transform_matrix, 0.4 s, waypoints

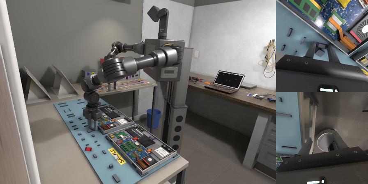R 389 -341 97, 0 0 -100, -68 -73 0, 70. L 543 224 24, 0 0 -100, -77 64 0, 39. Base. Camera 475 1141 570, -21 -92 -32, -98 21 5
right matrix: 0.732 -0.681 0.000 0.389 -0.681 -0.732 0.002 -0.341 -0.001 -0.001 -1.000 0.097; gripper: 0.070
left matrix: -0.642 -0.766 0.004 0.543 -0.766 0.642 0.001 0.224 -0.004 -0.003 -1.000 0.024; gripper: 0.039
base: 0.000 0.000 0.000

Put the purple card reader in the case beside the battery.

right matrix: 0.738 -0.675 0.001 0.389 -0.675 -0.738 -0.003 -0.341 0.003 0.002 -1.000 0.097
left matrix: -0.643 -0.766 0.007 0.543 -0.766 0.643 0.003 0.223 -0.007 -0.004 -1.000 0.031; gripper: 0.025
base: 0.000 0.000 -0.001
